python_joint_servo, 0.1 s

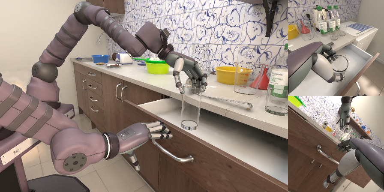R joints 41 41 37 125 -60 -34 -11, 643 -116 817, 47 46 -76, 53 54 65, 114, tips 15 -24 137, 21 109 141, 4 110 141, -13 110 136, -28 111 118. L joints -12 35 9 95 -80 23 114, 763 3 987, 24 -51 -83, -91 -42 -1, 55, tips 17 -9 140, 21 -80 141, 3 -78 140, -12 -73 136, -27 -75 121. Torso joints 419. Camera 699 -574 1140, -16 94 -30, 99 17 1
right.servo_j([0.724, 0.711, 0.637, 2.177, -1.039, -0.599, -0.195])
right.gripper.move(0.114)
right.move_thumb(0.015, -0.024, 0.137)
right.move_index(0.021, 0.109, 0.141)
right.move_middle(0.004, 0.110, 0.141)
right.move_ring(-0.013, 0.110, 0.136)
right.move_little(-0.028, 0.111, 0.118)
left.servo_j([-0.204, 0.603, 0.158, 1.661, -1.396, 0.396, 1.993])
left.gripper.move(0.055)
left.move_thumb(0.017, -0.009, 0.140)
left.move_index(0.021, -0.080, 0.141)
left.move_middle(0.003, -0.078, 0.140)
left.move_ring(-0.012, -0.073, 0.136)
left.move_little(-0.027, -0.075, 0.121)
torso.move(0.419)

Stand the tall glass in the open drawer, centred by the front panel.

right.servo_j([0.733, 0.754, 0.628, 2.169, -1.050, -0.636, -0.218])
left.servo_j([-0.200, 0.655, 0.054, 1.743, -1.795, 0.286, 2.397])
left.gripper.move(0.040)
left.move_thumb(0.019, -0.042, 0.133)
left.move_index(0.020, -0.057, 0.136)
left.move_middle(0.005, -0.068, 0.138)
